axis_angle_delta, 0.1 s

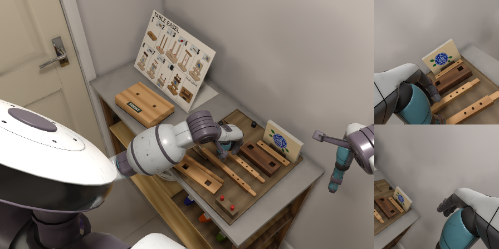R 576 -387 422, 0 0 -100, 100 0 0, 119, tips 21 -14 152, 30 130 154, 6 130 155. L 668 -56 118, 1 0 -100, -95 30 -1, 30, tips 21 -33 154, 30 -83 155, 6 -83 154. Base. Camera -27 -307 1129, 55 34 -76, 52 -86 0

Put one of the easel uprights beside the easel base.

right position: 0.0 0.0 0.0; thumb: 0.0 0.0 0.0
left position: -1.1 -3.1 -2.4; rotation: -0.85 0.52 -0.08 0.3; gripper: 3.0; thumb: 0.0 0.1 0.0; index: 0.0 0.0 0.0; middle: 0.0 0.0 0.0
base: 0.0 0.0 0.0
